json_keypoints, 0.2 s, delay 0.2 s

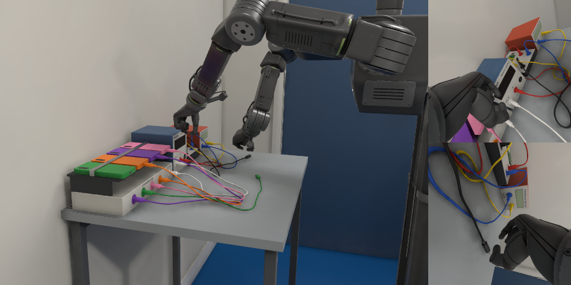R 478 -305 856, -18 -59 -79, 94 -33 3, 7, tips 15 25 91, 15 53 92, 6 36 62, -8 34 55, -18 33 50. L 611 -35 960, 0 0 -100, -86 51 0, 7, tips 15 -26 90, 15 -53 92, 5 -37 62, -8 -34 55, -18 -33 50. Base. Camera 178 1184 1255, 27 -93 -24, -96 -28 1
{"right": {"points": [499.0, -234.7, 950.1, 464.9, -300.9, 855.1, 490.1, -309.7, 855.9], "thumb": [14.9, 25.4, 90.6], "index": [14.7, 53.2, 91.7], "middle": [5.5, 36.2, 62.0], "ring": [-8.0, 33.9, 55.4], "little": [-17.7, 33.1, 50.1]}, "left": {"points": [611.1, -34.5, 1080.2, 599.9, -27.9, 960.1, 622.7, -41.4, 960.2], "thumb": [14.6, -25.7, 90.5], "index": [14.7, -53.0, 91.8], "middle": [5.2, -36.6, 62.0], "ring": [-8.1, -34.2, 55.3], "little": [-18.1, -33.1, 50.1]}, "base": [0.0, 0.0, 0.000]}

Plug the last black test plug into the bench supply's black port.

{"right": {"points": [498.7, -236.7, 920.7, 463.9, -302.6, 825.7, 489.1, -311.6, 826.4], "thumb": [15.0, 25.5, 90.6], "index": [14.1, 53.8, 91.3], "middle": [4.7, 36.3, 62.1], "ring": [-8.1, 34.0, 55.5], "little": [-17.2, 33.2, 49.6]}, "left": {"points": [610.9, -34.7, 1080.2, 599.9, -28.1, 960.2, 622.4, -41.4, 960.2], "thumb": [14.5, -25.8, 90.4], "index": [14.6, -53.5, 91.4], "middle": [5.1, -36.7, 62.3], "ring": [-8.1, -34.2, 55.4], "little": [-18.0, -33.2, 50.2]}, "base": [0.2, 0.1, 0.000]}
